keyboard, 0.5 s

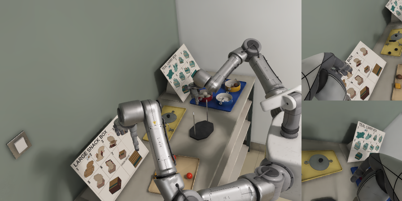R 112 955 1341, 0 100 0, -20 0 98, 34, tips 13 16 134, 16 85 136, 7 47 80, -10 44 71. L -195 744 830, 0 100 0, 53 0 -85, 104, tips 9 10 133, 25 -112 135, 7 -113 135, -11 -113 131. Base. Camera 1995, -9 56 82, 99 15 0

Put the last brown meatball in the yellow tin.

R> a74 f17 s91 e2 L> s1
